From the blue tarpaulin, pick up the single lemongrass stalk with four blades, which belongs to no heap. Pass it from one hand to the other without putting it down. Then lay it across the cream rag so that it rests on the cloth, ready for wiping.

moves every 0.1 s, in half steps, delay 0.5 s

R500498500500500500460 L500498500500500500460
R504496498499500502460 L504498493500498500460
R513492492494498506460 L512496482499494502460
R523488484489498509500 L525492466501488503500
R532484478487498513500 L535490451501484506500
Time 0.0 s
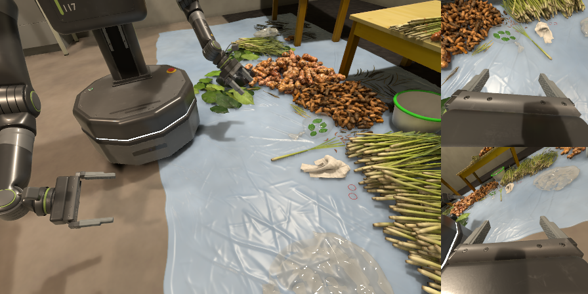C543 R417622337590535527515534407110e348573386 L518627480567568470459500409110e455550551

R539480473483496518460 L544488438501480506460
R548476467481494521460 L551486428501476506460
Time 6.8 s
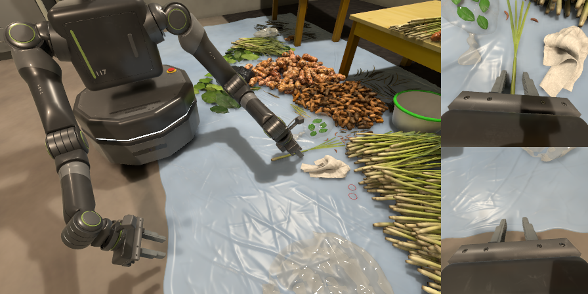C543 R446657317562578511517500401035e375604373 L568677422556581517528500404034e504623476

L503504502500500500497
L503498502500500500496
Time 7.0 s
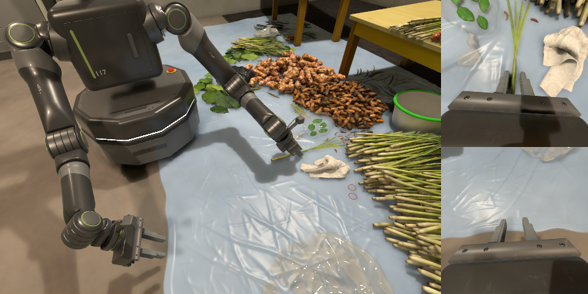C543 R446657317562578511517500401035e375604373 L568677422556581517528500404022e504622476

hold
L503496502
hold
L500496500500500500497
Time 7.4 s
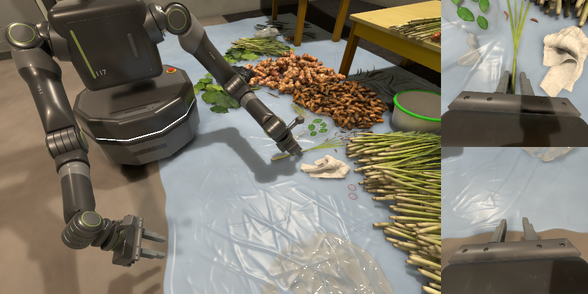C543 R446657317562578511517500401035e376604373 L568677422556581517528500404022e504623476

hold
L500498500500500500497
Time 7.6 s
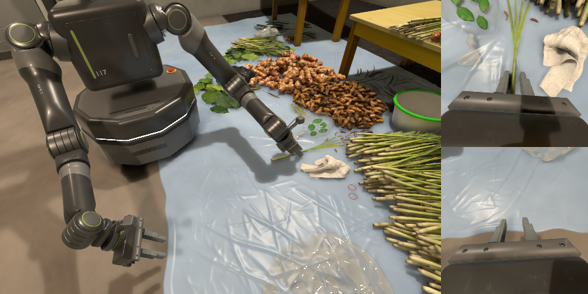C543 R446658316562578511517500401035e376604373 L569677422556581517528500404022e504622477

hold
L500498500501500498497
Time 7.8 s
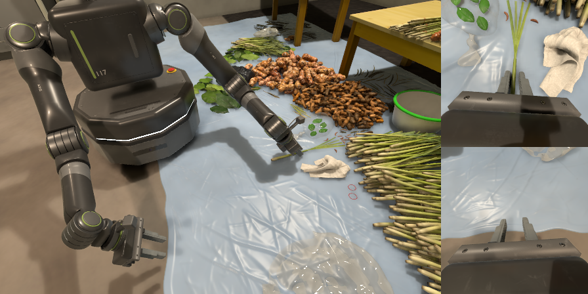C543 R446657317562578511517500402035e376604373 L569677422556581517528500404018e504622477

hold
L500498500498500499497
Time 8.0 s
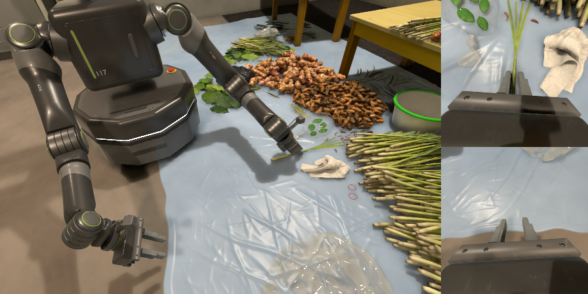C543 R446657317562578511517500402035e376604373 L569677422556581517528500404015e504622477

hold
hold
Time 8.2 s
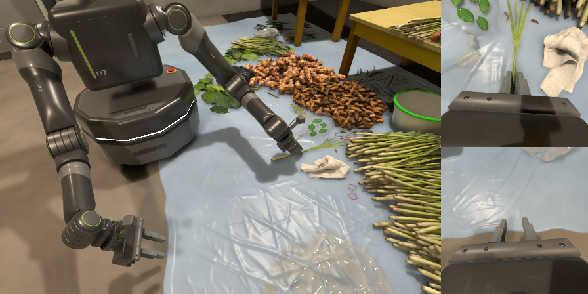C543 R446657316562578511517500401035e375604373 L569677422556581517528500404012e504622477

L486494496502500497500
L469488489503500492500
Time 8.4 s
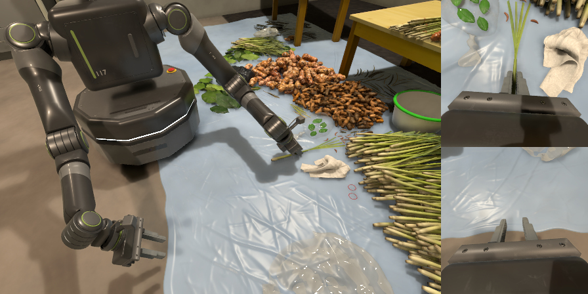C543 R446657316562578511517500401035e375604373 L569677422556581517528501404009e504622476

L451486479502500489500
L439484469504500486500
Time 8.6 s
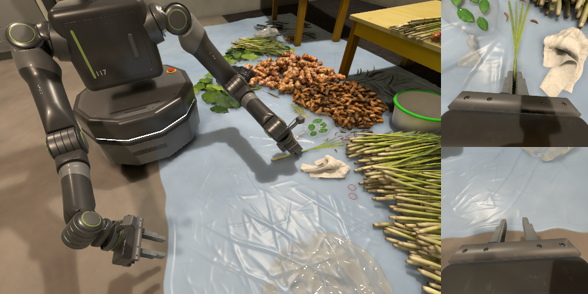C543 R446658317562578511517500401035e375604373 L569677422557581517528500404007e504622477

L431482452504500486500
L430482436504500486500
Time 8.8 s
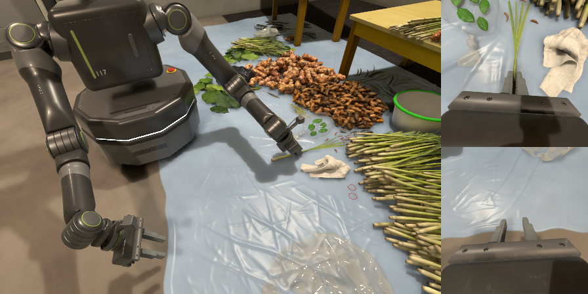C543 R446658316562578511517500401035e375604373 L569677422557581517528500404007e504622477

L435488425502500489500
L441492415502500494500
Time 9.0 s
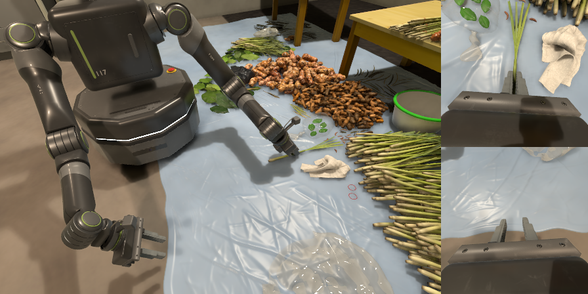C543 R446658316562578511517500401035e375604373 L566676421559579517528500404007e501624476

L447496409501502496500
L451498407
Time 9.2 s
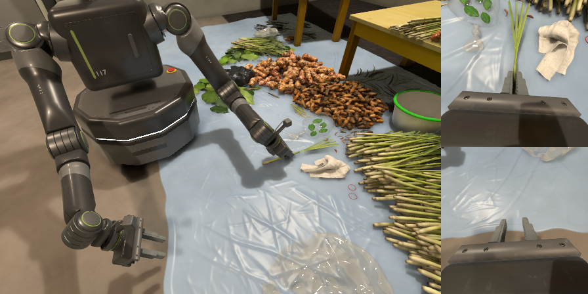C543 R446657316562578511517500401035e375604373 L559675418563576519528500404007e496628474

L452498410500504500500
L449496411
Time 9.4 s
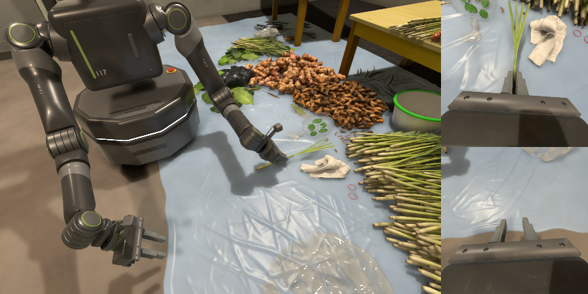C543 R446658316562578511517500401035e375604373 L549673408567571520528500404007e488631468

L444498414500504500500
L439498416500506500500
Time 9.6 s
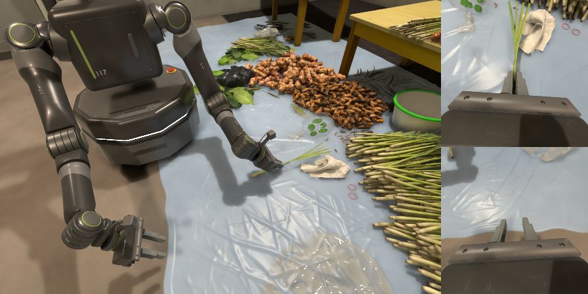C543 R446658316562578511517500401035e376604373 L543672399568570520528500404007e482632459

L432498421499506502500
L427498425499506502500
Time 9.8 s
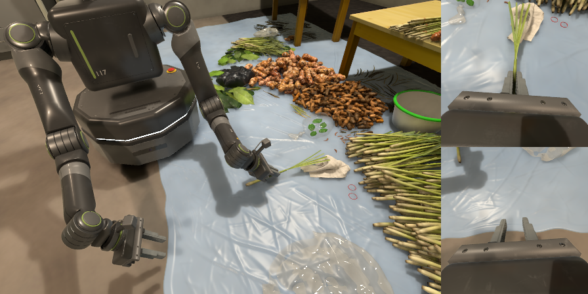C543 R446657316562578511517500401035e376604373 L538672388569570519527500404007e478631449

L425502433498506503500
L422504440497506505500
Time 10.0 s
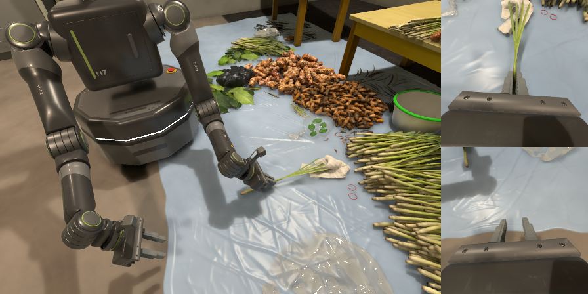C543 R446658316562578511517500401035e376604373 L532672379569570519526500403007e475628440

L424506449497504508500
L429508455498504511500
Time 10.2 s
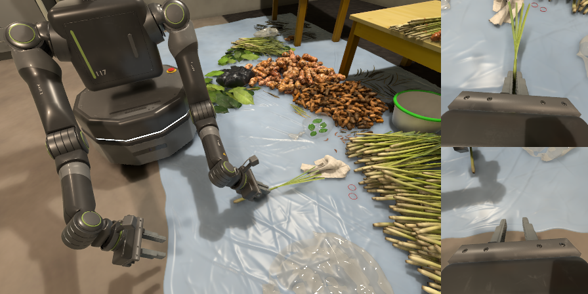C543 R446658316562578511517500401035e375604373 L525672369570570517524501403007e471625432

L437510465498504513500
L444510472497502512500
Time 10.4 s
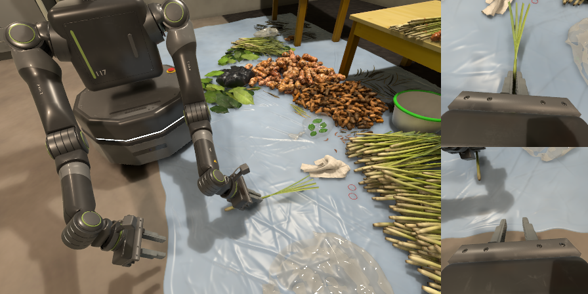C543 R446658316562578511517500401035e375604373 L517672361570570516521501402007e466622425

L453508476498502511500
L463506480499502509500
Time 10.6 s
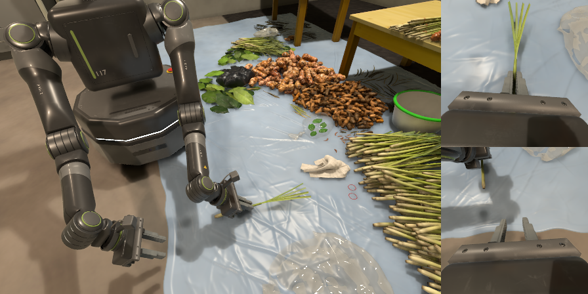C543 R446658316562578511517500401035e375604373 L509673355568572514520500402007e462618419

L473506487499500509500
L479504491498500506500
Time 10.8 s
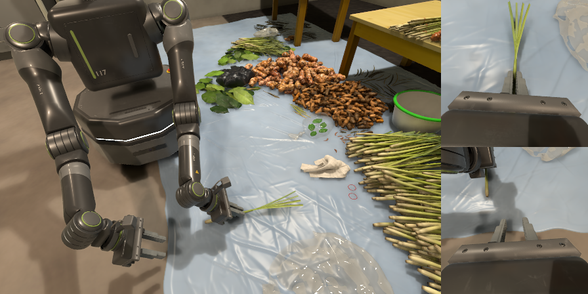C543 R446658316562578511517500401035e375604373 L501674350565575512518500402007e459614414

L489500495
hold
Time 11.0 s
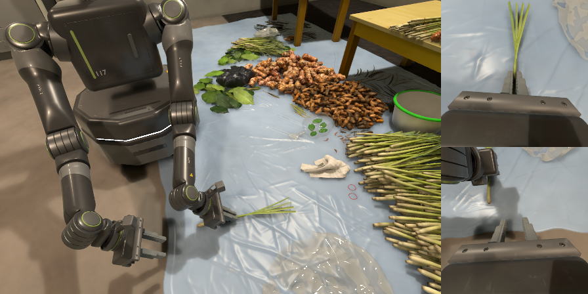C543 R446658316562578511517500401035e375604373 L495676347562577511518500402007e457612411

hold
L502498501499500502500
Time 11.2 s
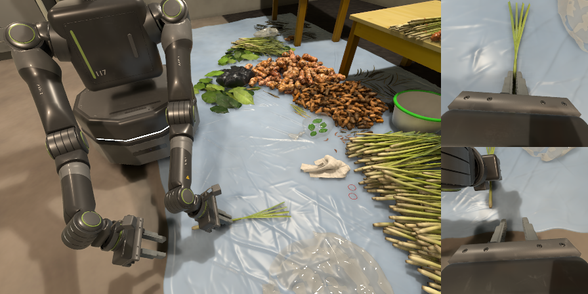C543 R446658316562578511517500401035e375604373 L492677345560579511517500401007e456609409

hold
L499498502500500500527
